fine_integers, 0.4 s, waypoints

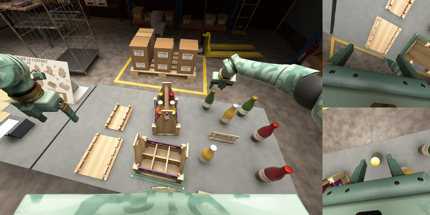R 654 -325 198, 37 -8 -93, -20 -98 1, 52. L 357 382 310, 0 0 -100, 0 -100 0, 110. Base. Head 0 52. Camera 106 1 694, 62 0 -78, 0 -100 0
65359,-32534,19827,30258,-3081,5870,5190,35750,38166,30966,-31413,30,6,11000,0,0,0,2,8999

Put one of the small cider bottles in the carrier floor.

65561,-31978,16601,30255,-3060,5960,5190,35768,38127,30973,-31408,31,6,11000,-7,9,-2,0,9004
